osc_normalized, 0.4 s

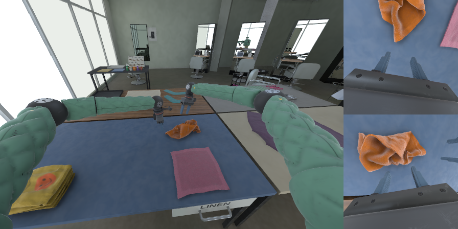R 942 -214 956, -25 26 -93, -41 84 35, 55. L 839 -20 912, 0 -12 -99, -100 1 0, 54. Base. Head -7 33. Camera 156 -13 1473, 83 -10 -55, -12 -99 0

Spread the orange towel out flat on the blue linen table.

[0.020, -0.027, -0.085, 0.171, 0.082, 0.368, 0.09, 0.044, -0.056, -0.076, -0.053, 0.008, -0.001, 0.07, 0.000, 0.000, 0.000, 0.000, 0.000]
